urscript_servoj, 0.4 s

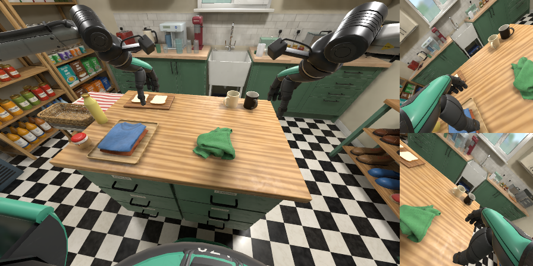R joints 123 56 -108 116 -103 70 -119, 488 -169 1185, -1 1 -100, 100 2 -1, 80, tips 15 -1 124, 21 94 126, 4 95 125, -12 95 122, -28 97 106. L joints 122 68 -107 114 79 -68 45, 495 253 1185, 0 0 -100, -100 5 0, 80, tips 15 1 124, 21 -94 126, 4 -95 125, -12 -95 122, -28 -97 106. Torso joints 358. Base. Head 9 43. Camera 95 12 1418, 70 11 -70, 15 -99 0
servoj([2.1441, 0.9759, -1.8857, 2.0185, -1.7906, 1.2268, -2.0699]) # right
rq_move(42) # right
set_thumb([0.015, -0.001, 0.124]) # right
set_index([0.021, 0.094, 0.126]) # right
set_middle([0.004, 0.095, 0.125]) # right
set_ring([-0.012, 0.095, 0.122]) # right
set_little([-0.028, 0.097, 0.106]) # right
servoj([2.1240, 1.1908, -1.8695, 1.9848, 1.3769, -1.1925, 0.7884]) # left
rq_move(42) # left
set_thumb([0.015, 0.001, 0.124]) # left
set_index([0.021, -0.094, 0.126]) # left
set_middle([0.004, -0.095, 0.125]) # left
set_ring([-0.012, -0.095, 0.122]) # left
set_little([-0.028, -0.097, 0.106]) # left
set_torso([0.358])
set_base([0.000, 0.000, 0.0000])
set_head([0.1502, 0.7503])

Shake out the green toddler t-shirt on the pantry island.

servoj([1.9881, 0.8230, -1.9228, 1.8602, -1.8943, 1.0764, -2.0609]) # right
rq_move(128) # right
set_thumb([0.015, 0.015, 0.124]) # right
set_index([0.021, 0.080, 0.126]) # right
set_middle([0.004, 0.081, 0.125]) # right
set_ring([-0.012, 0.079, 0.122]) # right
set_little([-0.028, 0.082, 0.109]) # right
servoj([1.9941, 1.1417, -1.9136, 2.0637, 1.2570, -1.0350, 0.8437]) # left
rq_move(137) # left
set_thumb([0.015, -0.018, 0.124]) # left
set_index([0.021, -0.075, 0.126]) # left
set_middle([0.004, -0.075, 0.125]) # left
set_ring([-0.012, -0.075, 0.122]) # left
set_little([-0.028, -0.079, 0.109]) # left
set_base([0.000, 0.000, -0.0001])
